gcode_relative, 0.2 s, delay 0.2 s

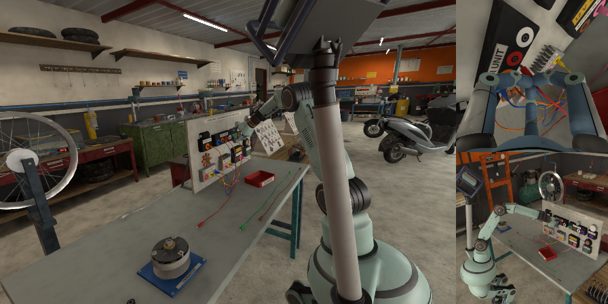R 614 -259 1047, 74 11 -66, -66 -10 -75, 1, tips 0 -7 130, 8 3 133, -9 3 133. Base. Camera -164 689 1333, 63 -72 -28, -76 -65 -5

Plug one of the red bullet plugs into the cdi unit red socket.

G91 G1 X4.9 Y1.1 Z1.1 A0.0 B0.0 C0.0 S0.0
